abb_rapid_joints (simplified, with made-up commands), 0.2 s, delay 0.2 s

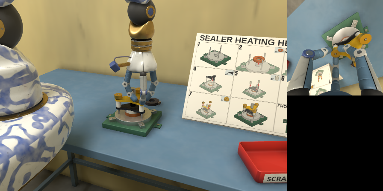R joints 40 26 8 129 -8 25 -54, 353 -189 102, -1 0 -100, 88 48 0, 24, tips 0 -19 145, 19 5 145, -17 12 147. Torso joints 585. Base. Camera -280 -458 404, 85 35 -39, 38 -92 0
MoveAbsJ [39.7,26.3,7.8,129.0,-8.3,25.5,-54.0], v10, fine, tool0;
g_MoveTo 23.7;
Set_thumb [0.0,-19.2,145.4];
Set_index [19.3,4.9,145.1];
Set_middle [-16.8,11.7,146.7];
Set_torso [584.8];
Set_base [0.0,0.0,0.0];

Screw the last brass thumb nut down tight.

MoveAbsJ [40.5,22.9,8.9,128.7,-7.3,29.2,-54.8], v100, fine, tool0;
g_MoveTo 23.2;
Set_index [17.3,6.2,144.1];
Set_middle [-16.8,11.4,146.6];
Set_base [0.1,0.2,0.0];
